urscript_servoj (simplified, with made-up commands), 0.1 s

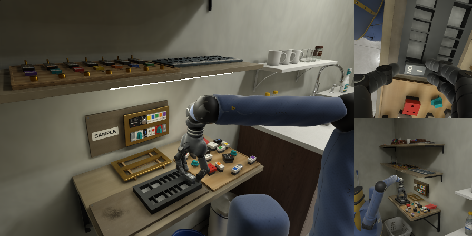R joints 159 19 -104 110 -73 62 149, 471 45 80, 4 3 -100, 82 57 5, 51, tips 0 -37 177, 15 33 177, -15 39 178. Torso joints 186. Base. Camera -209 233 602, 91 -17 -38, -17 -98 2
servoj([2.7756, 0.3290, -1.8100, 1.9177, -1.2729, 1.0823, 2.5975])
rq_move(170)
set_thumb([0.000, -0.037, 0.177])
set_index([0.015, 0.033, 0.177])
set_middle([-0.015, 0.039, 0.178])
set_torso([0.186])
set_base([0.000, 0.000, 0.0000])

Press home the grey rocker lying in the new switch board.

servoj([2.7824, 0.3184, -1.8181, 1.8855, -1.2853, 1.0771, 2.5794])
rq_move(171)
set_thumb([0.000, -0.037, 0.176])
set_index([0.015, 0.035, 0.178])
set_middle([-0.015, 0.036, 0.178])
set_base([0.000, 0.000, -0.0001])
